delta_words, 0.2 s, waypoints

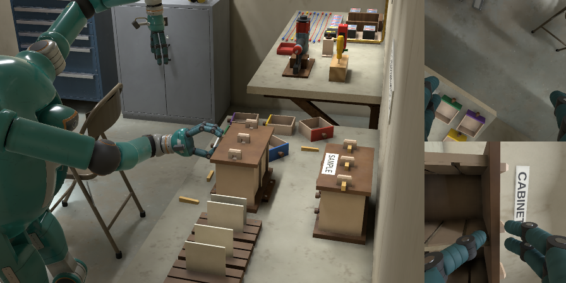R 4 736 1518, 95 -20 -25, -18 -98 10, 21, tips 0 -19 145, 12 19 146, -12 18 147. L -207 601 1941, 0 100 0, -31 0 95, 126, tips 0 75 145, 12 -74 147, -12 -74 147. Base. Camera 885, -1 44 90, 100 2 0

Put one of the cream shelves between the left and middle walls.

R left 29 down 1 near 16 tipnear 3 ccw 3 tipleft 5 close 1t500500501i500501500m500499500 L right 0 B500500500
